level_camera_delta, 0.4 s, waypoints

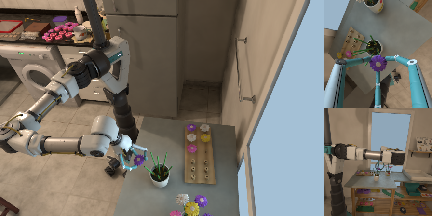R -150 900 527, 32 94 10, -95 31 4, 50, tips 0 -31 199, 28 16 199, -27 15 199. Base. Camera 1127, -4 73 68, 100 5 0

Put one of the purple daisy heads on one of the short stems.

R506502490499500501485t500511498i484490495m517492496 B500501500
